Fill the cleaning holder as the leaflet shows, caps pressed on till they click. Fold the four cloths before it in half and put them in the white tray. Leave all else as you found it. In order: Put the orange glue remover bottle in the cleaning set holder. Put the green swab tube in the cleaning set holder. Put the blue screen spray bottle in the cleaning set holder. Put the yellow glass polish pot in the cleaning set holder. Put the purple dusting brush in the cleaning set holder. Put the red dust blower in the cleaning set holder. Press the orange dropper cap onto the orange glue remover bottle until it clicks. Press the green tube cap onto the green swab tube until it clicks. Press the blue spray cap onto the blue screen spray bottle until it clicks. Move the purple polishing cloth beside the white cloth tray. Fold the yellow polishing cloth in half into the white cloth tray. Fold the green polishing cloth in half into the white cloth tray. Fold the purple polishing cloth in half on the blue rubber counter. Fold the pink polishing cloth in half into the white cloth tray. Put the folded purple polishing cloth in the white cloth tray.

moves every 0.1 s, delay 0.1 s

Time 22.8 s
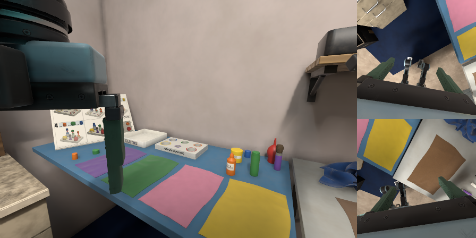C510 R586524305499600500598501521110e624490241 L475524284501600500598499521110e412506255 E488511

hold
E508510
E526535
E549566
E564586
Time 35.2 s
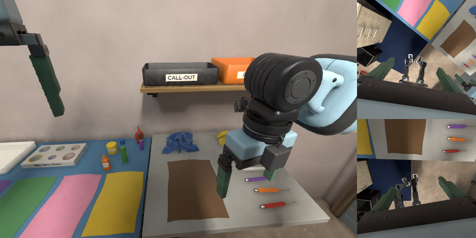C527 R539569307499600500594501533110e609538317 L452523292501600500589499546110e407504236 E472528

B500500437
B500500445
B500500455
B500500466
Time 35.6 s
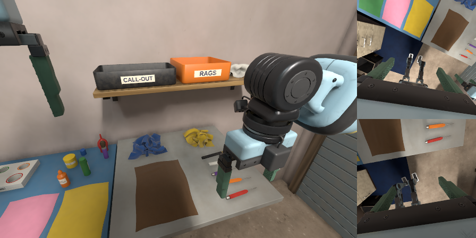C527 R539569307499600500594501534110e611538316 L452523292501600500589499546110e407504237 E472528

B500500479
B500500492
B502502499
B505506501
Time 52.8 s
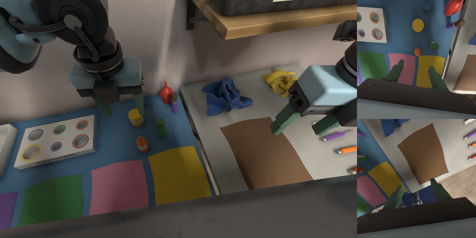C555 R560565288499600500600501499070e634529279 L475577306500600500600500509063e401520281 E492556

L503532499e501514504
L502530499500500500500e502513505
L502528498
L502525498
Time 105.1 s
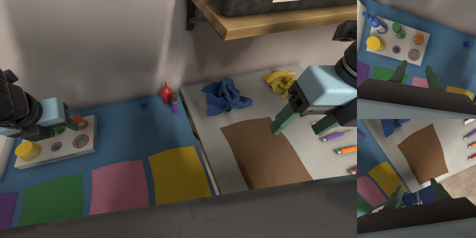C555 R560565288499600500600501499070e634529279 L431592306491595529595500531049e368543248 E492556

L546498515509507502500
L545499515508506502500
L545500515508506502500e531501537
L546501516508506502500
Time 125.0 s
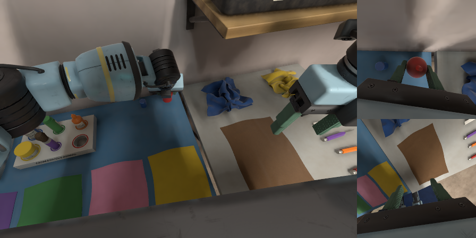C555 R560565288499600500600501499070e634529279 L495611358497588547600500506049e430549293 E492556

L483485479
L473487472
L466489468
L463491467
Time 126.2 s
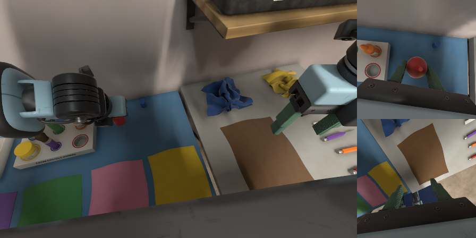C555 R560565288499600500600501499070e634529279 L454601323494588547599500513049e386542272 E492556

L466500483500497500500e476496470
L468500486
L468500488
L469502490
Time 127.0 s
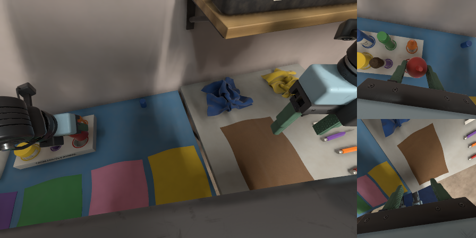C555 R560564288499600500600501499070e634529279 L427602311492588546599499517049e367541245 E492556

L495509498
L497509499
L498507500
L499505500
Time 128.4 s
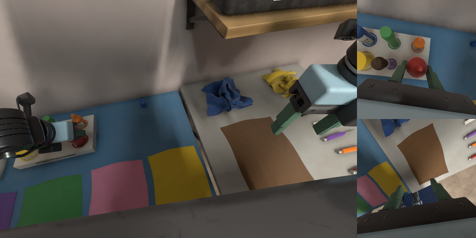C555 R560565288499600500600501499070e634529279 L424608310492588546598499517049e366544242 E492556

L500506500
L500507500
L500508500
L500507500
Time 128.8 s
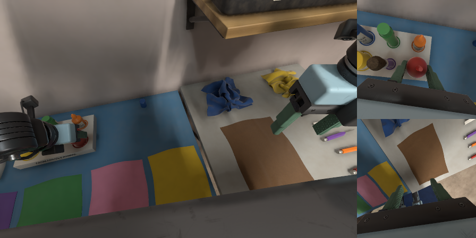C555 R560565288499600500600501499070e634529279 L424611310492588546598499517049e366545242 E492556

L500505500e501498502
L500504500
hold
hold
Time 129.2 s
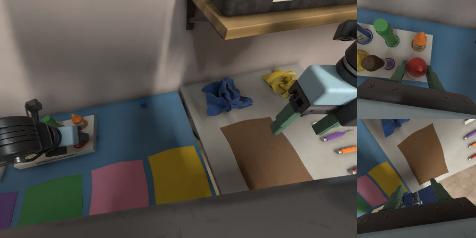C555 R560565288499600501600501499070e634529279 L424614311492588546598499517049e366545243 E492556

hold
L500502500499500500518
hold
hold
hold
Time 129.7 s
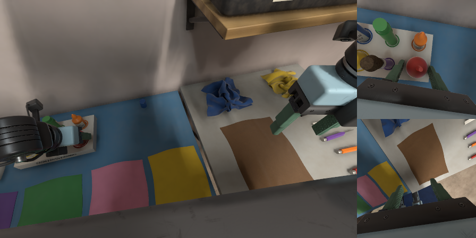C555 R560565288499600500600501499070e634529279 L424614311492589546598500517067e366545243 E492556

L500500500
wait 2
L500498499
L500495498
L501490497
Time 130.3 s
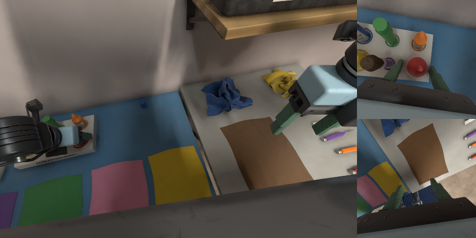C555 R560565288499600500600501499070e634529279 L424614310492589546598500517067e366545243 E492556

L502484495498500500500
L502478492497500499500
L501472491495499499500
L499464489492497498500
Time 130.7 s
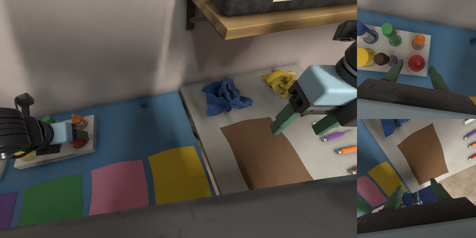C555 R560565288499600500600501499070e634529279 L424606307493590543598500518067e366543241 E492556

L497460488489494498500
L494466486488491497500
L491476484487489496496
L484488481488488496500
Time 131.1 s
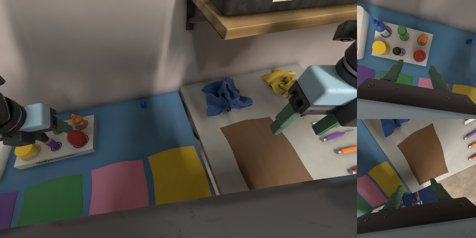C555 R560565288499600500600501499070e634529279 L422591302493596528596499528067e365537240 E492556

L477497479490488496495
L469501475491487496495
L464501472491486496500
L461501471492485496495
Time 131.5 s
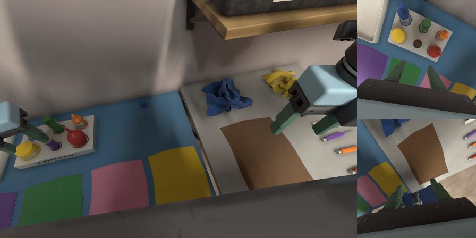C555 R560565288499600500600501499070e634529279 L411589292495599512589499545058e362536231 E492556

L460502470494485497500
L463502470496486498495
L466502470497487499500
L469502470498487499500
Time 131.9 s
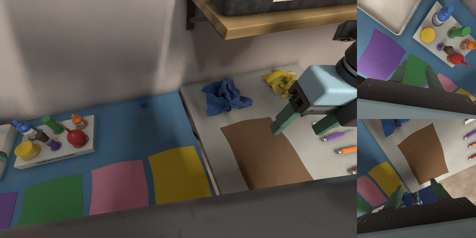C555 R560565288499600500600501499070e634529279 L394590279498600503577500564048e360539211 E492556

Re500500501 L472503469499487500500e506509457
L473505466500488500500e509511457
L474505465500488500500e511510456
L475506464499488500500e513507457
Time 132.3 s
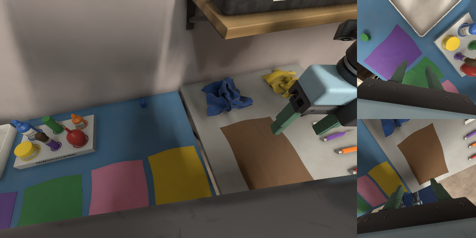C555 R560565288499600500600501499070e634529279 L382591265499600502564499577048e362542192 E492556

L476507464499488499500e516508459
L476508462499488499500e518507461
L477508461499488500500e520505462
L477509462499489500500e521506465
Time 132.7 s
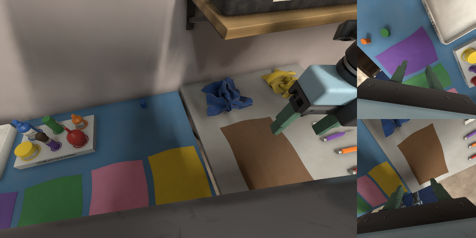C555 R560565288499600500600501499070e634529279 L371594249500600501548500588048e369546174 E492556

L477509462500489500500e522504469
L477509462499489500500e522504471
L478509462499489500500e521504475
L476511461500489499500e521502476
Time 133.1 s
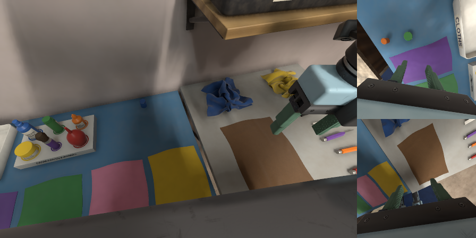C555 R560565288499600500600501499070e634529279 L360598233500600500533500594048e379548159 E492556

L475511459500489500500e521502478
L475512459499489500500e520502480
L477514462499490500500e516503485
L483515471500493500500e513504491
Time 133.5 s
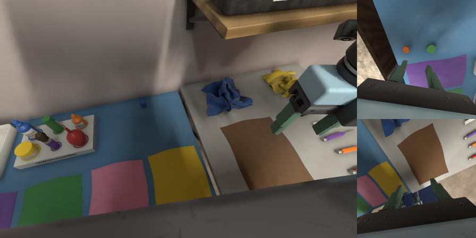C555 R560565288499600500600501499070e634529279 L349603216501600500517500599048e388549150 E492556

L490516482500496501500e508503494
L495515492e504505498
L498513497e501504500
L500510499
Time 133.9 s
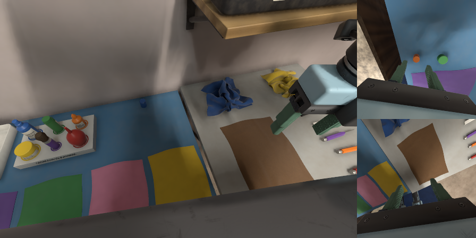C555 R560565288499600501600501499070e634529279 L345610209500600500512500599048e392551147 E492556

L500507499
hold
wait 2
L500501500
L500503500500500500497
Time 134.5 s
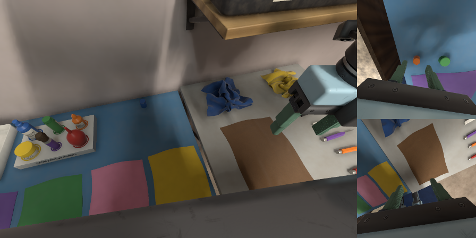C555 R560565288499600500600501499070e634529279 L345613208500600500512500599048e392551147 E492556

L500507500
L500510500500500500494
L500513500
L499515500e499506502
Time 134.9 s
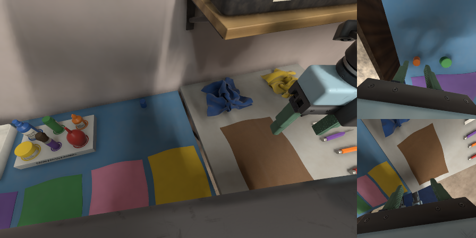C555 R560565288499600500600501499070e634529279 L345615208500600500512500599041e392552147 E492556

L499514500e499506502
L500511500500500500497e501505500
L500507500
L500505500
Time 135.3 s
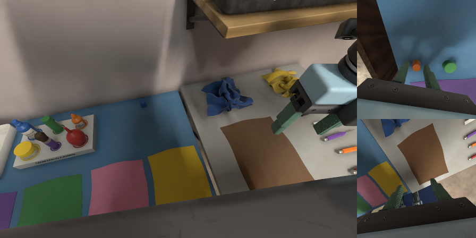C555 R560564288499600501600501499070e634529279 L345621208500600500512500599038e391553148 E492556

hold
hold
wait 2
L500500500500500500462
hold
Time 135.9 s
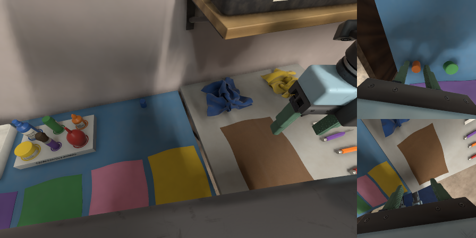C555 R560565288499600500600501499070e634529279 L345622208500600500512500599038e391554148 E492556

hold
hold
hold
hold
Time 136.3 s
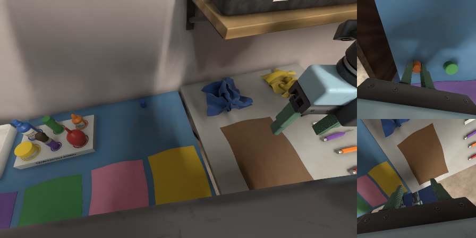C555 R560565288499600500600501499070e634529279 L345622208500600500512500599020e391554148 E492556

L500497500
L500494500
L500489501
L501484502
L503480505500501500500e500496499
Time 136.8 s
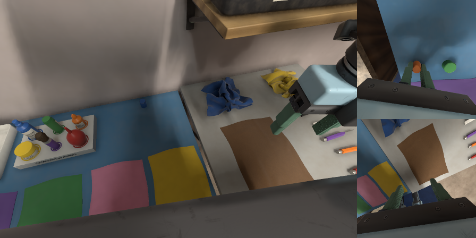C555 R560565288499600500600501499070e634529279 L345620208500600500512500599020e391553148 E492556

L505477508500502500500e499497500
L509477518500505499500e492496506
L514477528500508499500e487495510
L518478536500511500500e482495516
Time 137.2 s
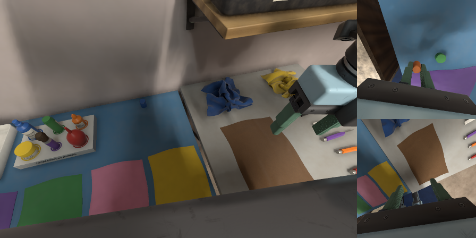C555 R560565288499600500600501499070e634529279 L347610213500600500515500599020e390551149 E492556

L521479542500513500500e479496519
L523481544500514500500e476495524
L523484543500515499500e475495528
L522486540500514499500e477497528
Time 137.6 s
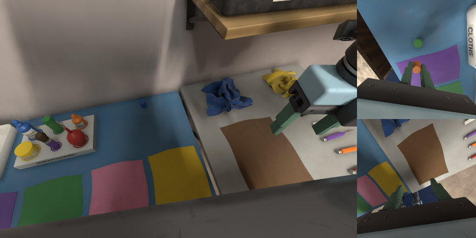C555 R560565288499600500600501499070e634529279 L356601230500600500534501594020e381549157 E492556

L521487538501514500500
L521487537500514500500
L522488537500514499500
L523489537500515500500
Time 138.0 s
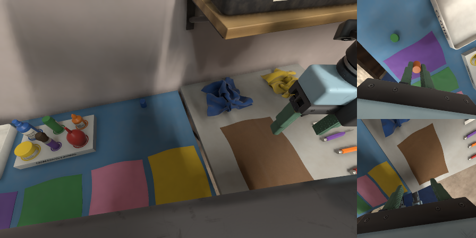C555 R560565288499600501600501499070e634529279 L366595247500600499553501585020e371546170 E492556

L523489537501516500500
L523490538501516500500
L524490538500516499500
L524491538500517499500
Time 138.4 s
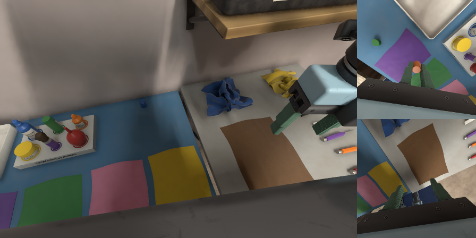C555 R560565288499600500600501499070e634529279 L377590263500600500571500570020e364543187 E492556

L524493537500517500500
L524494537501516500500
L524495538501515500500
L524497538500515500500
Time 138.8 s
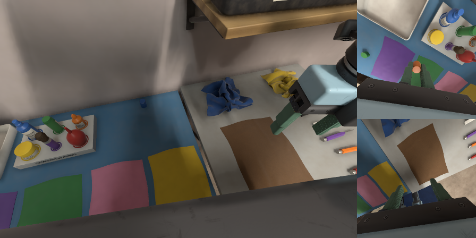C555 R560565288499600500600501499070e634529279 L388587279500600499587500550020e360539207 E492556

Re500500499 L525499538500516500500e504490546
L527500540500516500500e506489548
L528500543501517500500e511490550
L530502545500518500500
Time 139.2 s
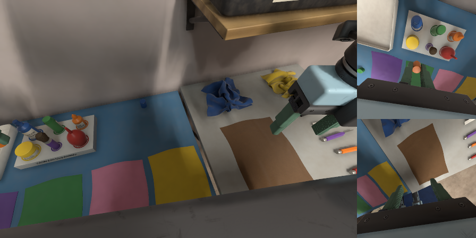C555 R560565288499600501600501499070e634529279 L399586296500600499596500528020e362535228 E492556

L531502546500518499500
L529504542501516499500
L525504537501513500500
L519504528501509500500
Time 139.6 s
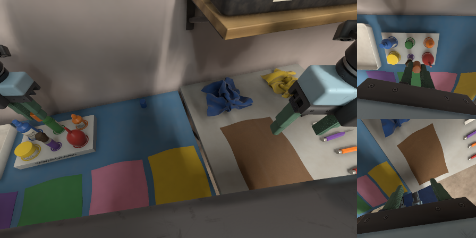C555 R560565288499600500600501499070e634529279 L412587315501600499600499502020e370533250 E492556

L514505519501506500500
L508507511501503500500
L504511506500501500500
L502515504e504502506
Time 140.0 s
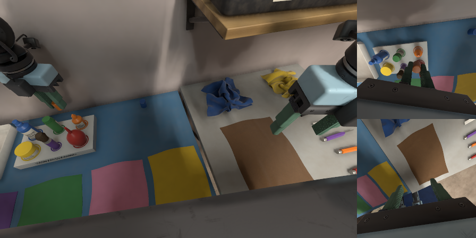C555 R560565288499600500600501499070e634529279 L419589324500600500600500492020e376534260 E492556

L502517503
L502516502
L501514501
L500510500
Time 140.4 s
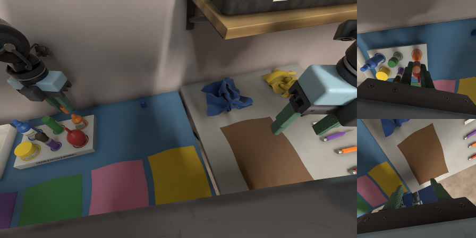C555 R560565288499600500600501499070e634529279 L420596325500600499600500492020e377536261 E492556

L500506500
hold
hold
L500500500
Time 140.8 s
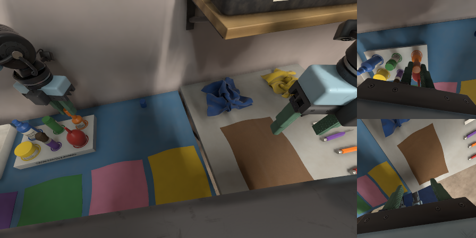C555 R560565288499600500600501499070e634529279 L420599326500600500600500492020e377537262 E492556

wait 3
L500501500
L500502500
L500503501
L500503501
L500504500
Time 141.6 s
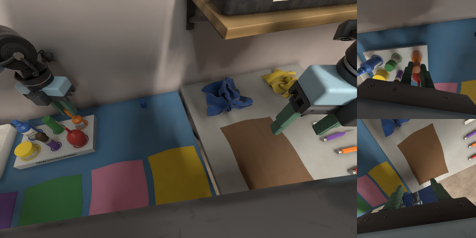C555 R560565288499600500600501499070e634529279 L420600326500600500600500492020e377537262 E492556

L500505500
L500506500
L500506500
L500506500
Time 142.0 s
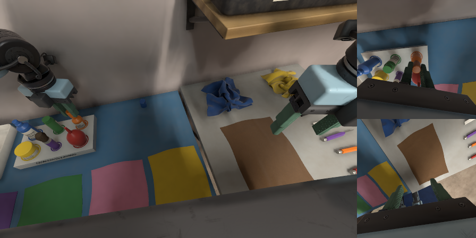C555 R560565288499600500600501499070e634529279 L420602326500600499600500492020e377538262 E492556

L500506500
L500505500
L500503500
L500502500
